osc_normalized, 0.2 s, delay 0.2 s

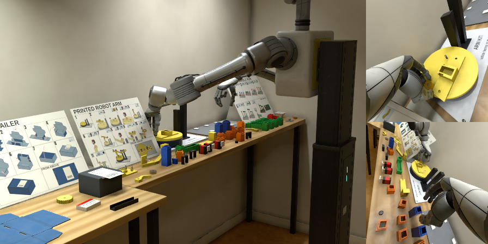R 527 -156 192, 0 0 -100, 67 75 0, 43, tips 14 21 134, 26 80 135, 7 80 135, -11 43 71. L 701 242 88, 0 0 -100, -84 54 0, 29, tips 15 -29 134, 26 -75 136, 5 -73 135, -11 -45 63. Base. Camera -759 2057 604, 57 -80 -20, -82 -58 0

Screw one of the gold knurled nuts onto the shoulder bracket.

[0.000, 0.000, 0.000, 0.000, 0.000, 0.000, 0.17, 0.000, 0.000, 0.000, 0.000, 0.000, 0.000, 0.000, 0.000, 0.000, 0.000, 0.000, 0.000, 0.001, -0.002, -0.001, -0.002, -0.001, 0.276, 0.57, -0.001, -0.011, 0.003, 0.000, 0.022, 0.000, 0.002, 0.011, 0.003, 0.000, 0.006, 0.014, 0.000, 0.000, 0.000]
